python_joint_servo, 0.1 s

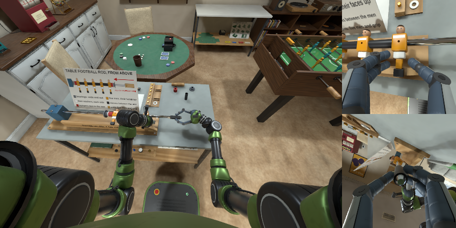R joints 2 3 87 102 -56 141, 551 -10 868, 5 98 -20, -86 -6 -50, 16, tips 0 -17 145, 12 16 147, -12 16 147. L joints -2 -4 133 25 -100 85, 502 192 895, 54 23 -81, -3 -95 -30, 34, tips 0 26 145, 12 -25 147, -12 -25 146. Torso joints 548. Base. Camera 105 5 1543, 57 4 -82, 6 -100 0
right.servo_j([0.031, 0.049, 1.514, 1.786, -0.969, 2.468])
right.gripper.move(0.016)
right.move_thumb(0.000, -0.017, 0.145)
right.move_index(0.012, 0.016, 0.147)
right.move_middle(-0.012, 0.016, 0.147)
left.servo_j([-0.042, -0.077, 2.319, 0.440, -1.749, 1.484])
left.gripper.move(0.034)
left.move_thumb(0.000, 0.026, 0.145)
left.move_index(0.012, -0.025, 0.147)
left.move_middle(-0.012, -0.025, 0.146)
torso.move(0.548)
base.move(0.000, 0.000, 0.000)

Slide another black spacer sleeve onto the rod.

right.gripper.move(0.025)
right.move_thumb(0.000, -0.022, 0.145)
right.move_index(0.012, 0.022, 0.147)
right.move_middle(-0.012, 0.022, 0.147)
left.move_index(0.012, -0.025, 0.146)
left.move_middle(-0.012, -0.024, 0.146)
